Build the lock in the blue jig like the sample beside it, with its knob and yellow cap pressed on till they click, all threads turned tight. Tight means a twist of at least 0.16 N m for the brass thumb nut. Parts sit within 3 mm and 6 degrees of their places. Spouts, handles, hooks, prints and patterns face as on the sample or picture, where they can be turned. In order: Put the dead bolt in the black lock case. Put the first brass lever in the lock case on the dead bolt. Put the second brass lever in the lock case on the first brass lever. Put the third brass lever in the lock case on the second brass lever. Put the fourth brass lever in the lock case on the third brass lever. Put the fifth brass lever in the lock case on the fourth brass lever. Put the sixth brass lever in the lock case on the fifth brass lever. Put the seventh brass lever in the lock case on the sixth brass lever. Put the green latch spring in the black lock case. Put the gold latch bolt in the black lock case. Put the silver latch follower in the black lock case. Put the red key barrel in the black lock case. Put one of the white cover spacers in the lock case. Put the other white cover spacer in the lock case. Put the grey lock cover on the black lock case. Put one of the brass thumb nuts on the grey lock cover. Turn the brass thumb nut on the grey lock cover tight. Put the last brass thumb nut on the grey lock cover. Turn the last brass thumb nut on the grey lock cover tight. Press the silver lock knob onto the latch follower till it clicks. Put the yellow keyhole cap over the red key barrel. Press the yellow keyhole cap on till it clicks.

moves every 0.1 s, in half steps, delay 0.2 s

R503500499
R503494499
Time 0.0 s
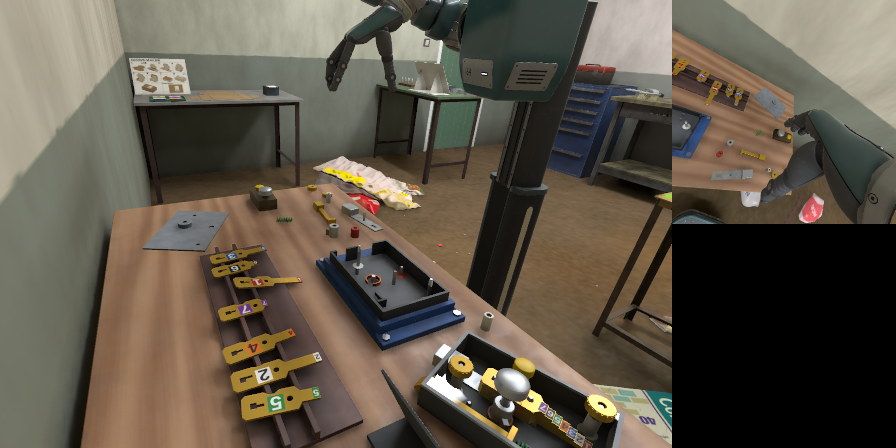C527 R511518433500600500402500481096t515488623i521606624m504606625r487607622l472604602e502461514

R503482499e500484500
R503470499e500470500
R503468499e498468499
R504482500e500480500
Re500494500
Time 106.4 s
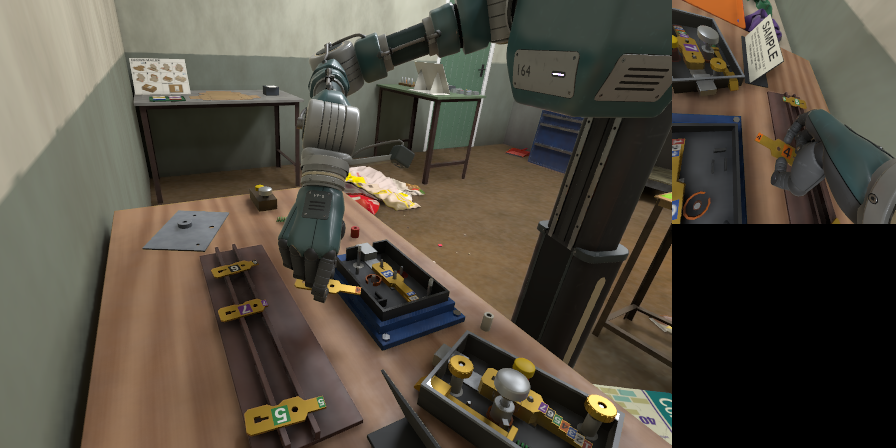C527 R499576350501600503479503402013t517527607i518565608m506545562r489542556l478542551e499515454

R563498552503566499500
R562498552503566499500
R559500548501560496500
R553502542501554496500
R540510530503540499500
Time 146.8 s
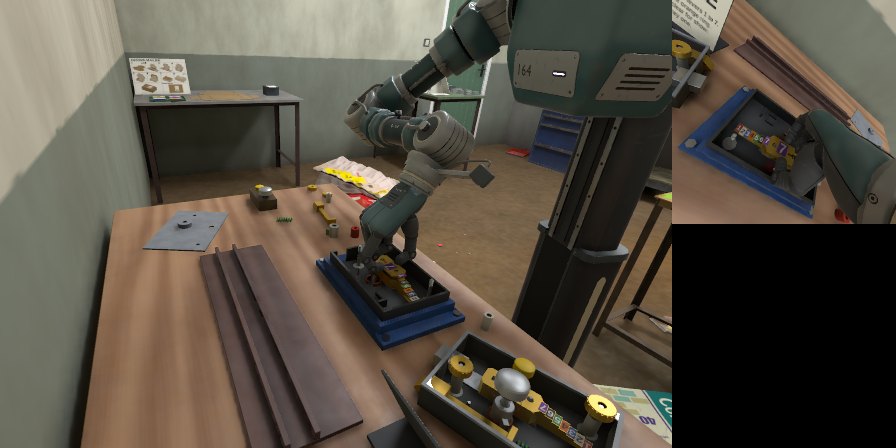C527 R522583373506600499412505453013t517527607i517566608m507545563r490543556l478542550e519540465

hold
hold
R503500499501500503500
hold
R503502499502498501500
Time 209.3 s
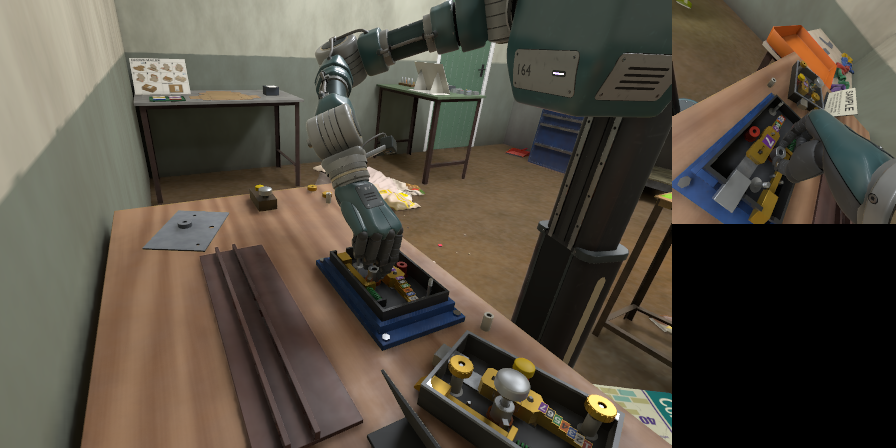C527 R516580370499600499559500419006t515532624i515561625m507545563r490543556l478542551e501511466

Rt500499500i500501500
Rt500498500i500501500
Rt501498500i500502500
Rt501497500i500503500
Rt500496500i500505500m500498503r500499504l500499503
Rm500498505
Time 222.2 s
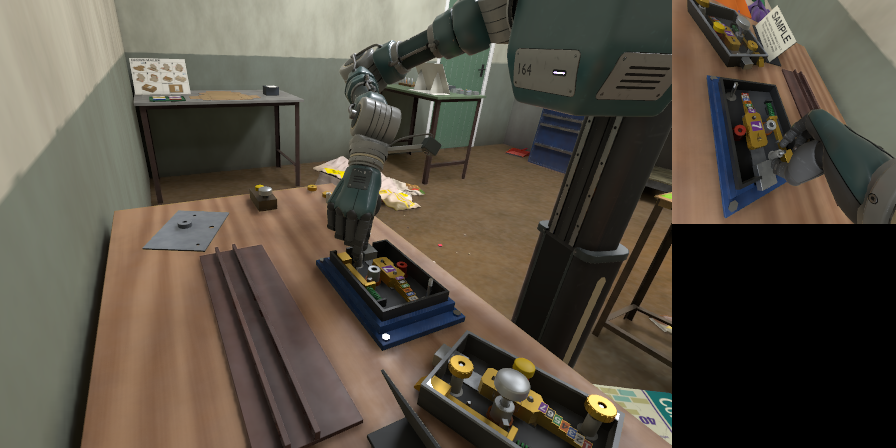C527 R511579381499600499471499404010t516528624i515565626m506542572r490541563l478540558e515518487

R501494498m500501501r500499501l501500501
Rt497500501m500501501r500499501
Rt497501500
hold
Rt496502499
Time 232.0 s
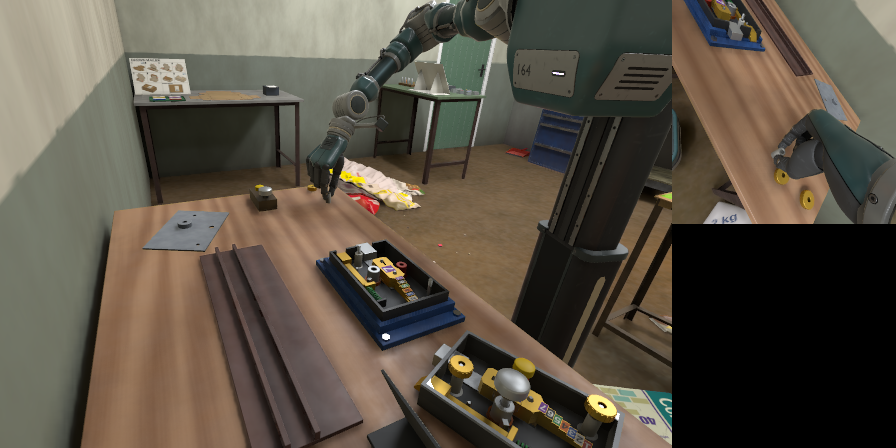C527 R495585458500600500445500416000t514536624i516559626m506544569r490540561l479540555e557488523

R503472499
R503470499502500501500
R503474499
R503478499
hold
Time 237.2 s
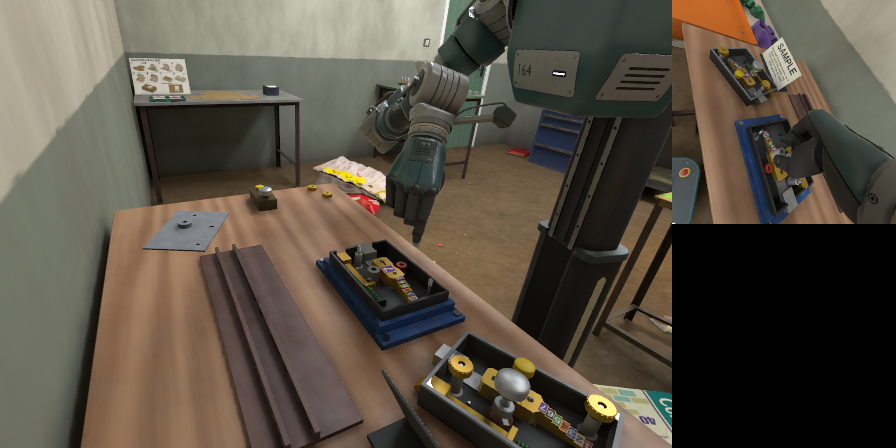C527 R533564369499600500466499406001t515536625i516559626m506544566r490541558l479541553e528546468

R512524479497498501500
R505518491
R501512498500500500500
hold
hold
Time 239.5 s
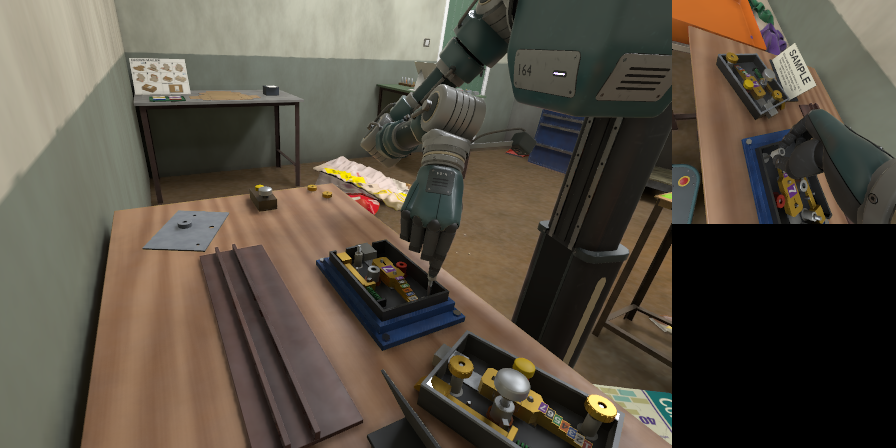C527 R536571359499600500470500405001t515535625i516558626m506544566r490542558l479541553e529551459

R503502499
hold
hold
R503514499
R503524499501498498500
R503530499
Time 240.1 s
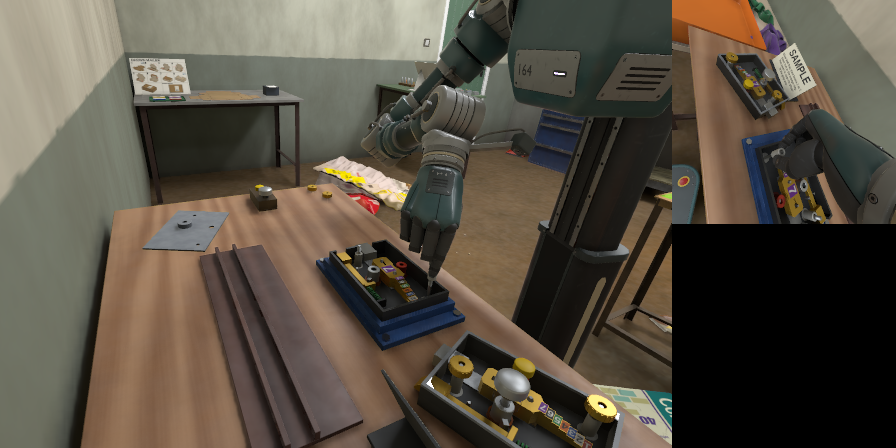C527 R536571359499600500470499405001t516535625i516558626m506544566r490542558l479541553e529551459

R504528500
R504522500
R504512500
hold
R503502499
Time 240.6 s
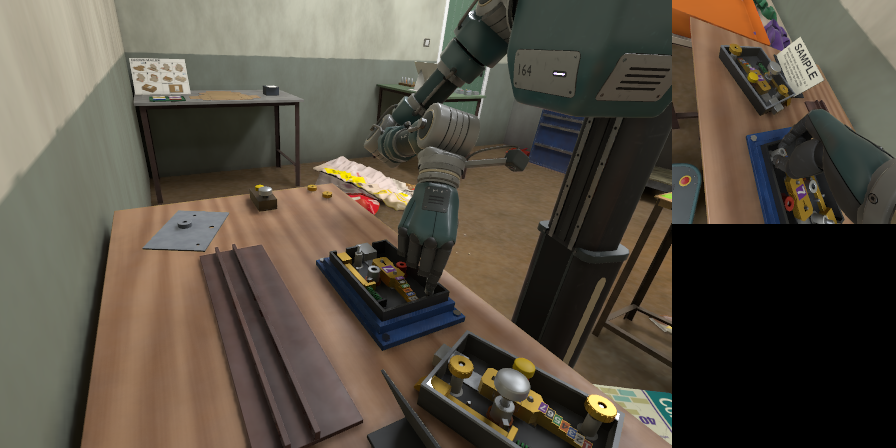C527 R536578359500600500470500404001t515535625i516558626m506544566r490542558l479541553e531552461

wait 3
Rt501504499i501496499
Rt500499500i500499500
Ri500501500
Rt500498500i500501500
Rt500498500i500502500
Rt500497500i499503500
Rt500493500i499506499m500500502r500500502l500499502
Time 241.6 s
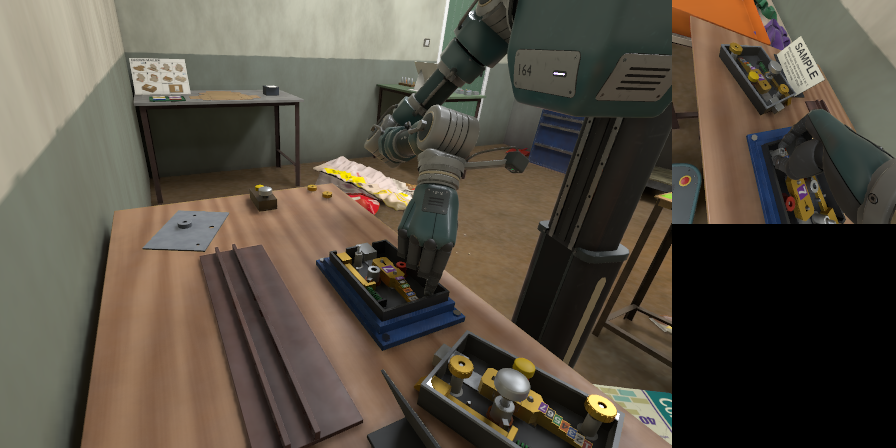C527 R536578359500600500470500404003t515534625i516560626m506544566r490542558l479541553e532552462

Rt500493500i499504499r500500503l500499504
Rt501493500m500500502r500500504
Rt501493500m500500502r500500503l500500503
R504500500m500500502
R504498500t501494501m500500502r500500502l500500502
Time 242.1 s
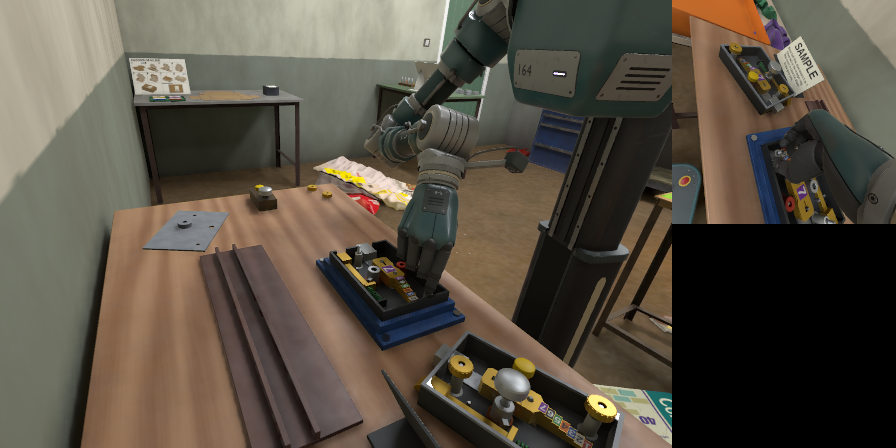C527 R536578359500600500470500404008t514531624i515565625m507544568r490542561l478540556e531552461

Rm500500502
R504498500t502494502m500500502r500500502
R504496500i500499500m500500502r500499501
R504496500m500500502r500499501l501499501
R503496499m499500502
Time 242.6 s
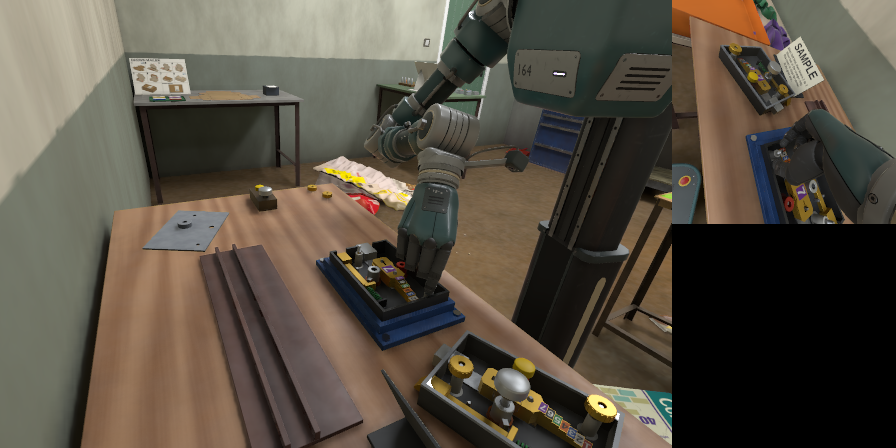C527 R536577359500600500470500404010t514529624i515565625m507544571r490542564l478540558e531552461

R501496498t500502500m499500502r500499501
R501496498t499504499
Rt499505499m500500502
Rm500500501
hold
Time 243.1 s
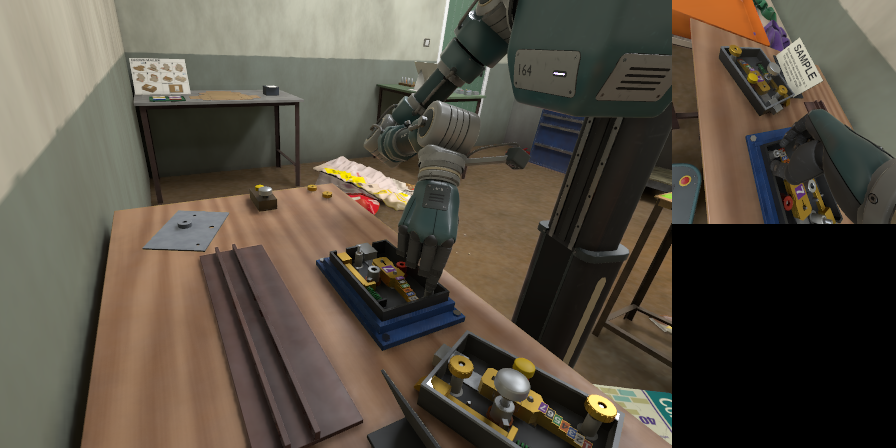C527 R536577359500600500470500404012t515527624i515565625m506544573r490540566l479539559e531551461

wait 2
R503482499t500493500i500507500
R500466500t500491500i500509500
R492460503499508502500
R479472509500518500500t500495500
R461484519500532500500
R444494528500544500500e506498517
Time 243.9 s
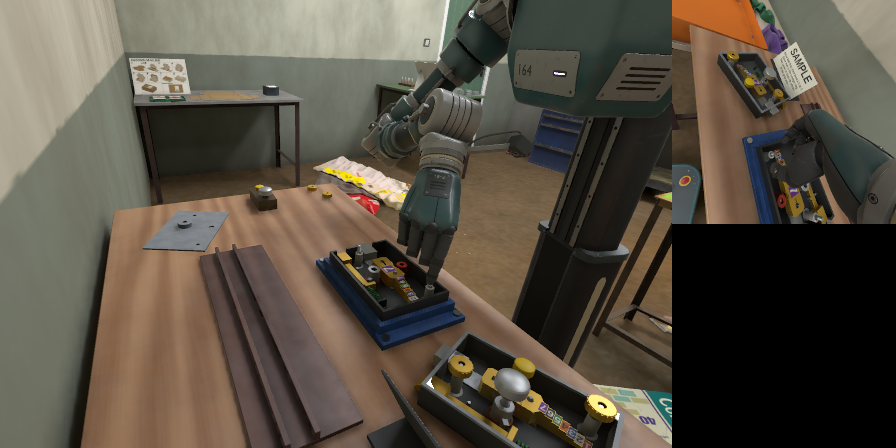C527 R536571360499600500469500405021t515521624i515572625m506544574r490540566l479539559e529551460

R431498535502554501500
R423498539502560501500
R418500539502564501500
R418500539499564502500
R421502538499564502500
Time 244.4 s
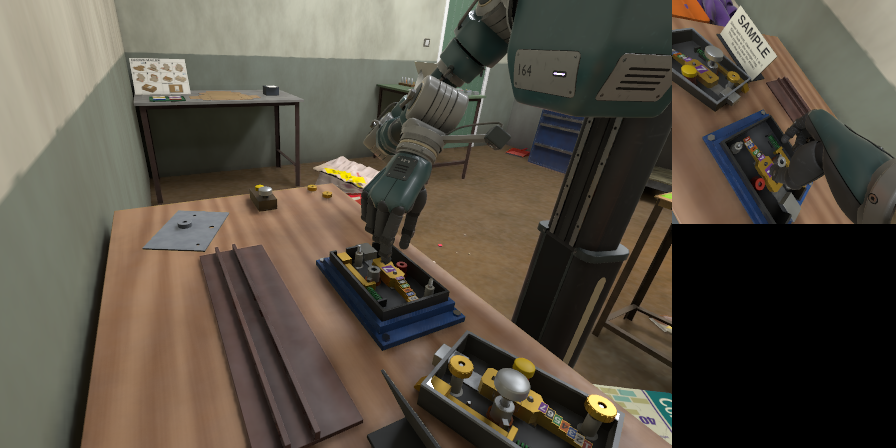C527 R521569367500600500435500424024t515519624i515574625m506544574r490540566l479539559e531551463

R424506537501560503500
R437512529502550501500
R453518523502538501500e500502496
R474518511502522501500
R490516505
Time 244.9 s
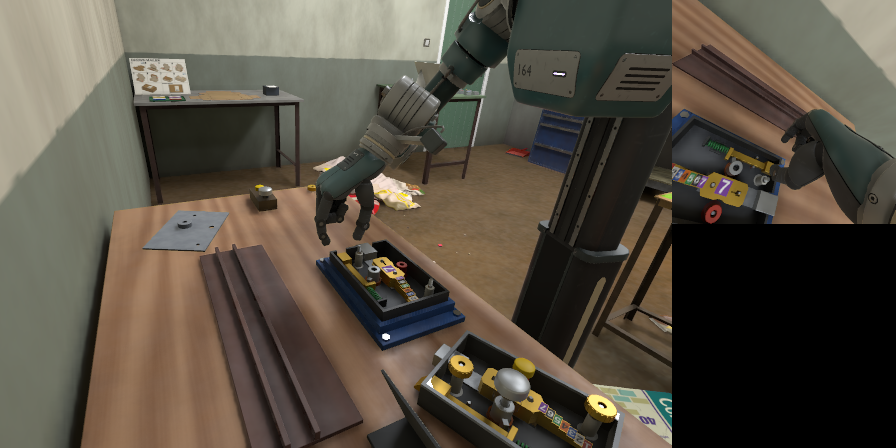C527 R501570377500600500406500467024t515519624i515574625m506544574r490540566l479539559e534553463

R501510498500502500500
hold
hold
hold
hold
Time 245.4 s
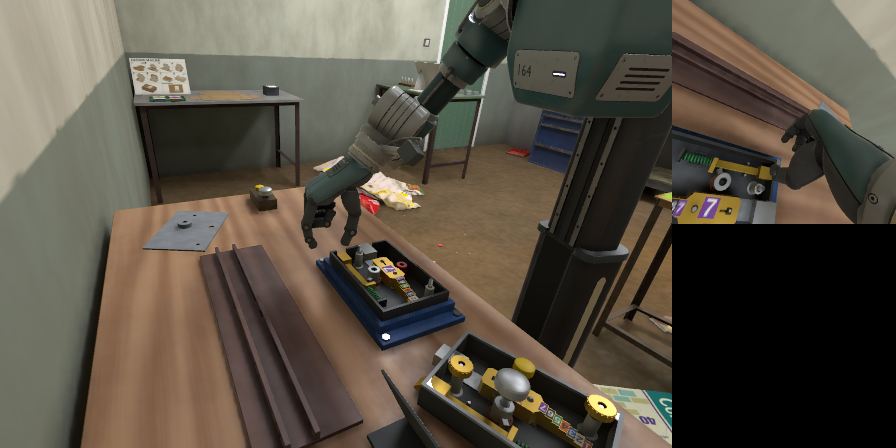C527 R497574379500600500403500476024t515519624i515574625m506544574r490540566l479539559e534553462

R503490499
R503480499
R503476499
R503482499
R503490499
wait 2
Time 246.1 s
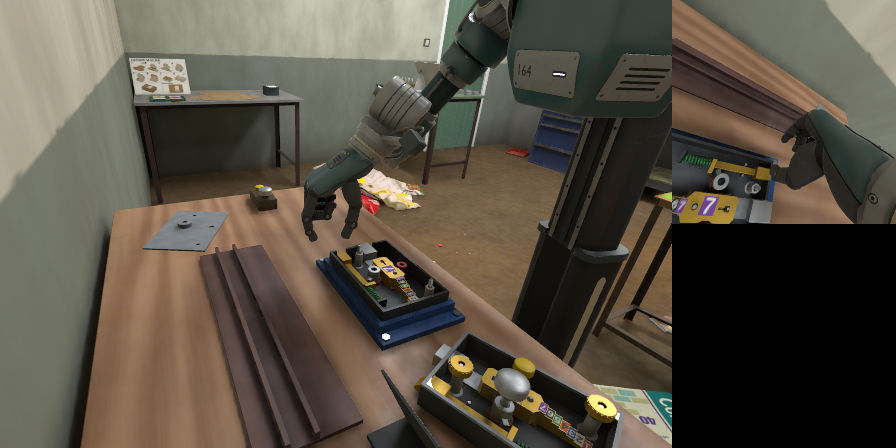C527 R498570379500600500403500476024t515519624i515574625m506544574r490540566l479539559e533553461

hold
Rt500499501i500502501
Rt500493502i499510502
Rt500482502i499521501
Rt500474499i500525498
Rt501476497i501522496
Rt500484497
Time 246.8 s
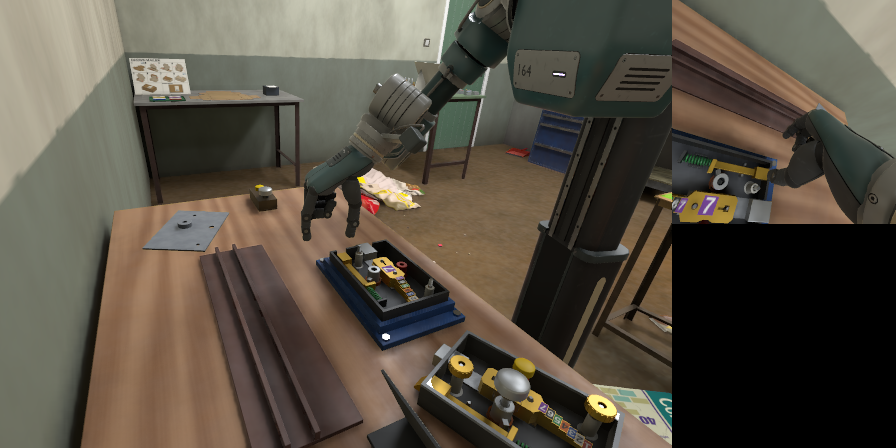C527 R498569379500600500403500476043t515508626i514589627m506544574r490540566l479539559e533553461

hold
hold
hold
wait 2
R503480499t500510501i499488502
R500464500t500515501i499483499
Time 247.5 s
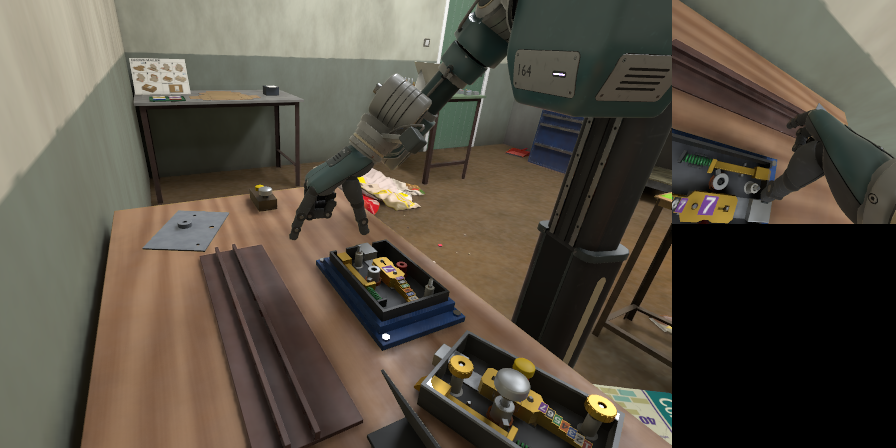C527 R498569379500600500403500476072t515488623i515606623m506544574r490540566l479539559e533553461

R485462505499504502500t500515499i500483496
R469476514500510500500t500512494i500487488
R445490526500518500500t500512487i501488485
R425502538500526500500t501511485i501489488
R410510545502530501500t501510488i501497494
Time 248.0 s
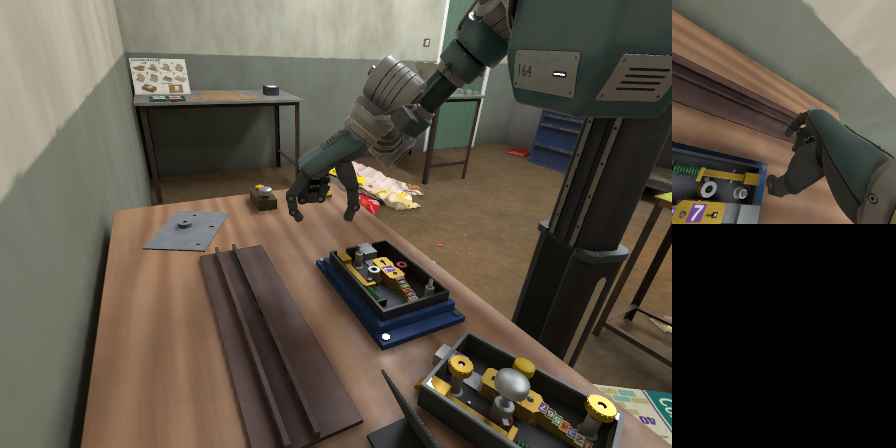C527 R493563381500600500402500480042t515506621i515583617m506544574r490540566l479539559e530551460

R407512546502530501500t501505493i501498498e482482512
R418510539500526500500t500503497i500498499
R434508532499522502500i500499499
R455506521499516502500t500503499i500497499m500500498r500500499l500500499
R471506514501512503500t500501500i500499500m501500500r499500500l500500501
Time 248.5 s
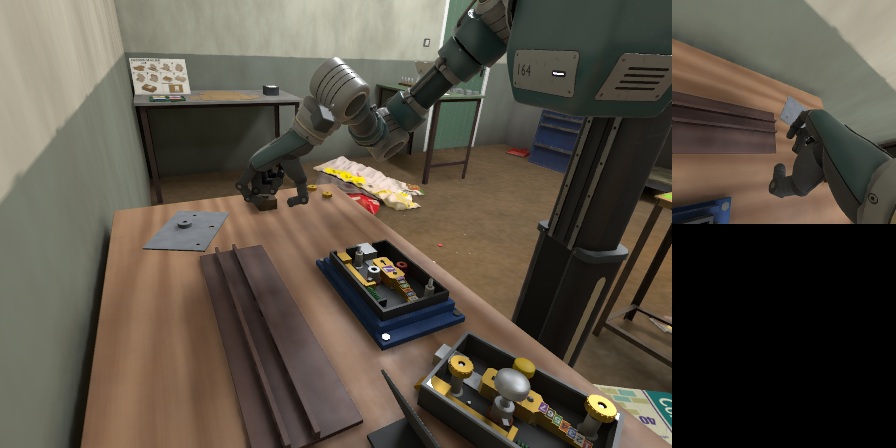C527 R472566392501600500400501504026t516518606i516575607m506544574r490540566l479539559e527548462

R469506514502512501500t500501500i500498500l500500499
R455508521500516500500t500502500i500497500m500500498r500501498l500500498
R432514532500522500500t500500501i500501501m499500501r500500501l501500500
R416522540499526502500r500500501l500500501
R406528545499530502500t500499500m500500502
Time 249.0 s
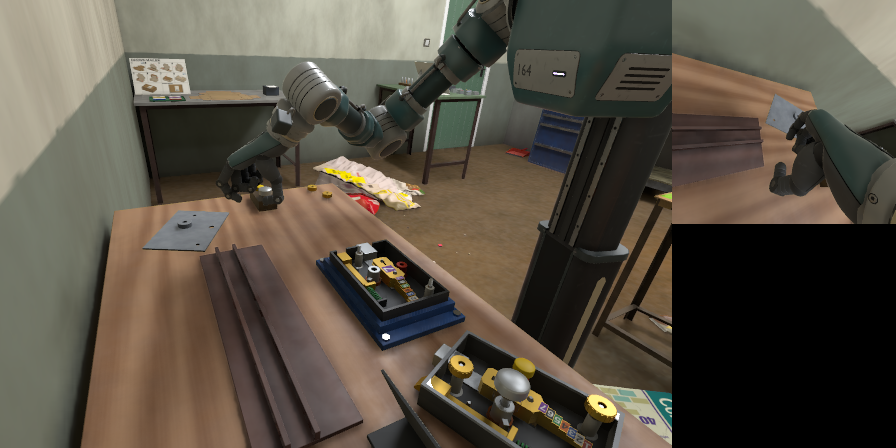C527 R461568397500600500402500517022t516520606i517572607m507544573r490540565l479539558e525547462

R403530546499532502500e471480480
R402530548501532503500
R402530548501532503500
R413528543502530501500
R424526537499526502500
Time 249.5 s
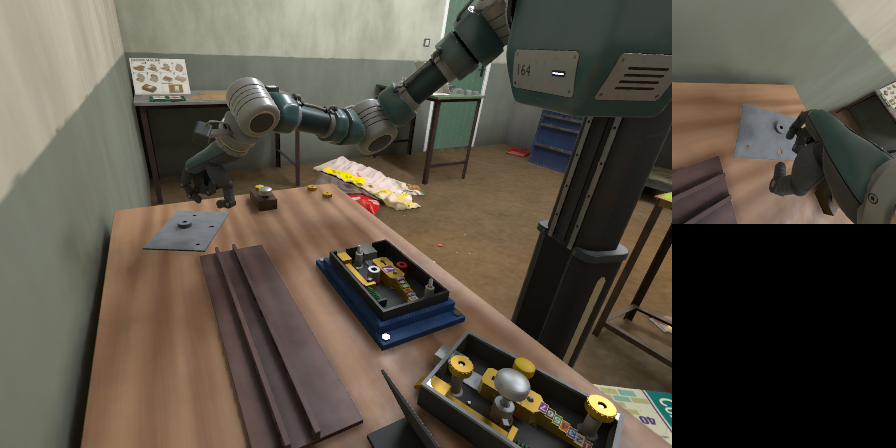C527 R436575409500600500409500542024t516520606i517574608m506544574r490540566l478539560e519543457

R449532526499518502500
R473540515501510503500
R490534505
R498522499
R503510497
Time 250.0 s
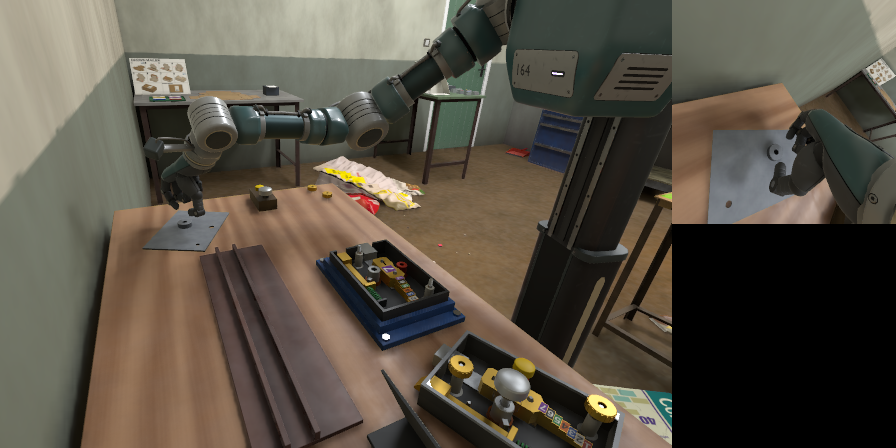C527 R422584416500600500418500557024t516520606i517574608m506544574r490540566l478539560e513538449

hold
hold
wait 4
R503496499
hold
hold
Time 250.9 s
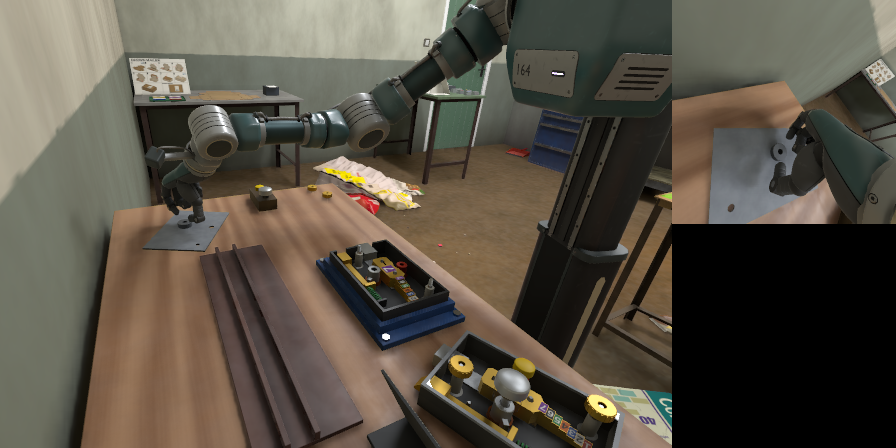C527 R422586416499600500418499557024t516520606i517574608m506544574r490540566l478539560e513539448

hold
R502512501498502499500
R501526503
R503528503
R502520501
hold
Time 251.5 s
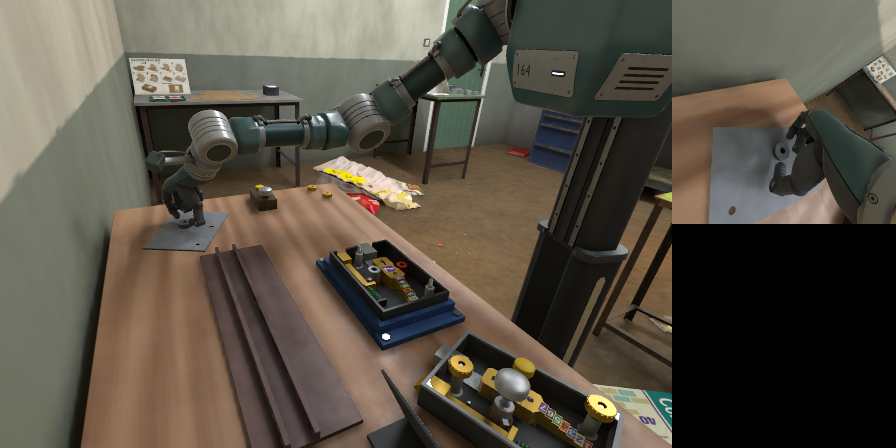C527 R421589417500600499418500557024t516520606i517574608m506544574r490540566l478539560e514539448

hold
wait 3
Rt501504500i501495500
hold
Ri500495500
Rt500502500i500495500
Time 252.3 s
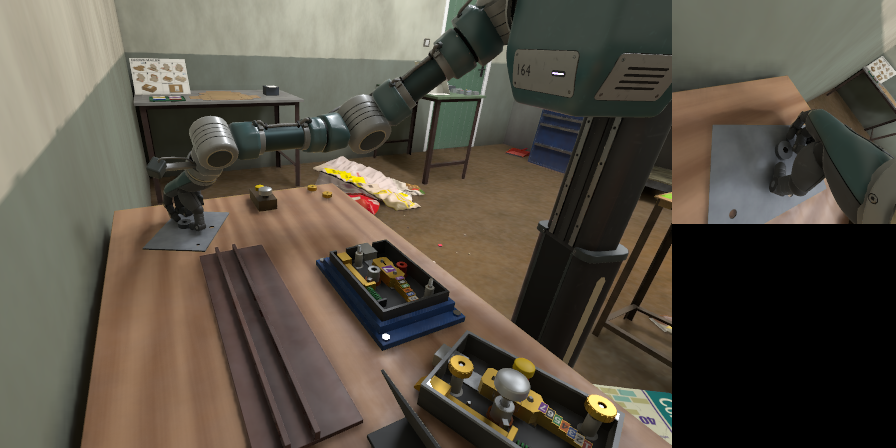C527 R421591417500600499418500557023t516520606i517574608m506544574r490540566l478539560e514540447

Rt500502500i500495500
Rt500502500
Rt500503500i500495500
hold
Rt500501500i500498500
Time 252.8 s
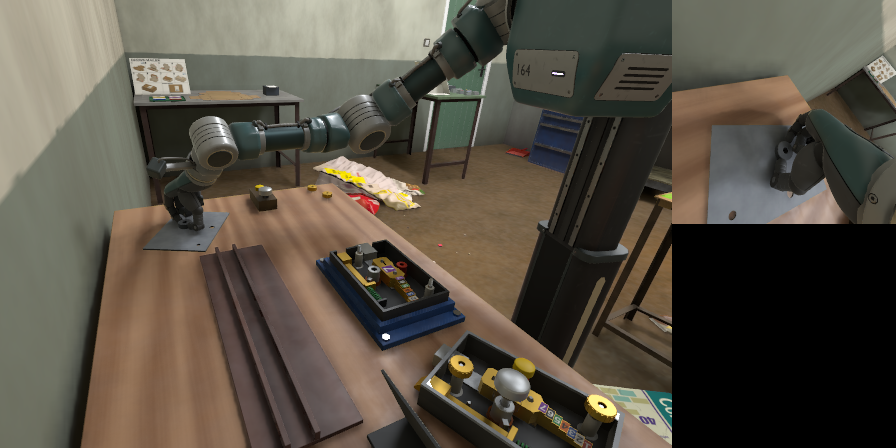C527 R421591417500600499418500557015t517525606i517566607m506544574r490540566l478539560e514540447

R503500499t501506498i501495497m500500497r500500498l501500498
Rt501511496i502491495r500500497
Rt501511496i502490495m500500497l501501497
Rt501512495i502487494m500500497r500500497
Rm500500497r500500497l501500497
Rm500500497l500500498
Ri502487494m500500497r500500497l500500498
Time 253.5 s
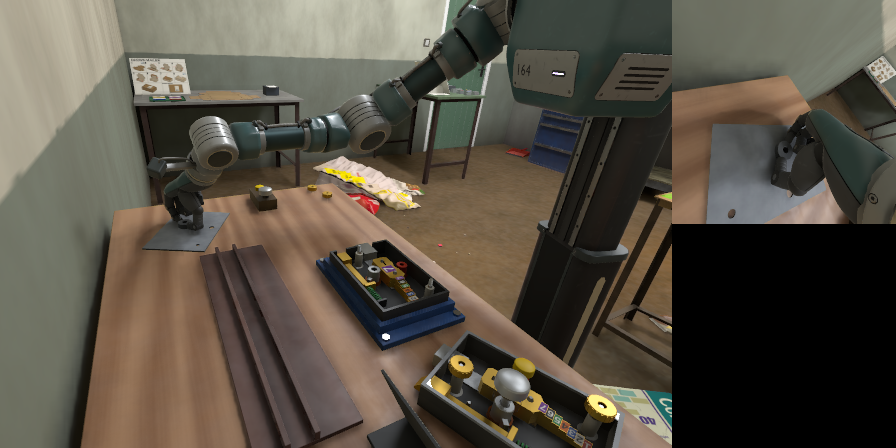C527 R421591417500600499418500557012t517527606i518565608m506544570r490540563l479540557e514540447

Rm500500497l500500498
R503498499
R503486499m500500497r500501497l500501498
R503470499
R503452499
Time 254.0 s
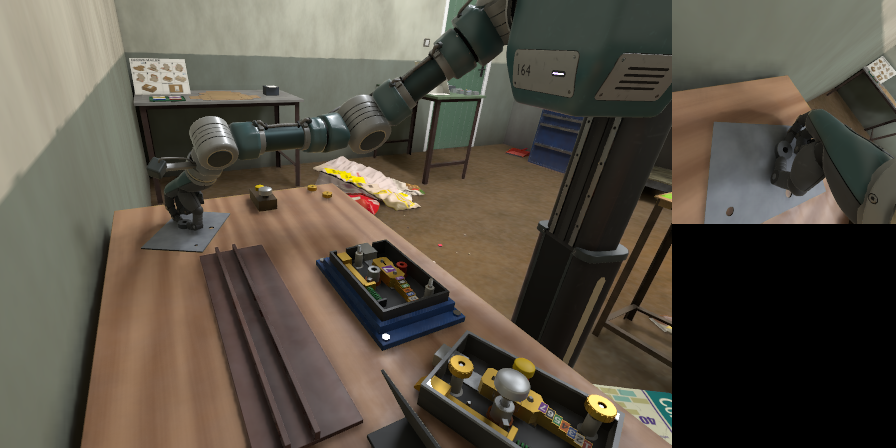C527 R421591417500600499418500557012t518527607i517565608m506544566r490540559l479540553e514540447

R503444499m500501498r500501499l500501499e487484512
R503452499
R503466499
Rr500501499l500501499
R503492499
